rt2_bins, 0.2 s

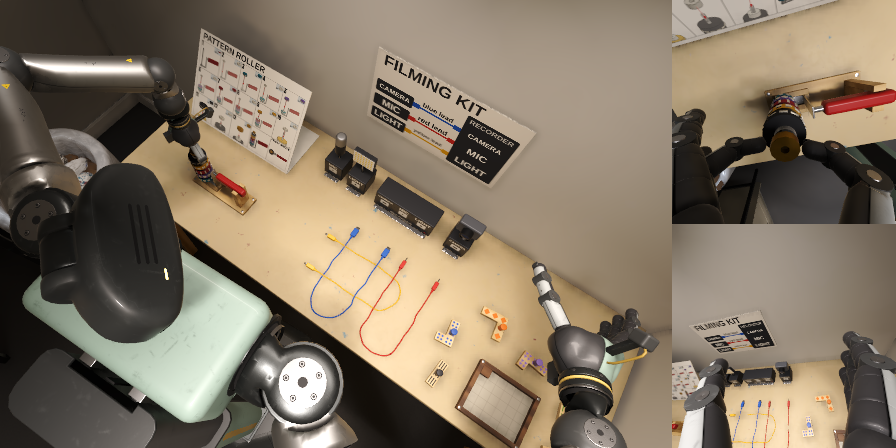R 399 -535 600, 92 9 -39, 2 -98 -20, 126, tips 0 -75 145, 23 74 147, 0 74 147, -23 74 147. L 451 400 164, 0 0 -100, -35 -94 0, 36, tips 0 28 128, 23 -90 139, 0 -26 130, -23 -90 139. Base. Camera 64 -264 1217, 36 17 -92, 52 -86 4

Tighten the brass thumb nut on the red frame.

0 128 128 128 128 128 128 0 128 128 128 128 128 128 128 128 128 128 128 128 127 128 128 128 128 188 182 128 128 128 128 123 124 128 128 128 128 122 123 128 128 128
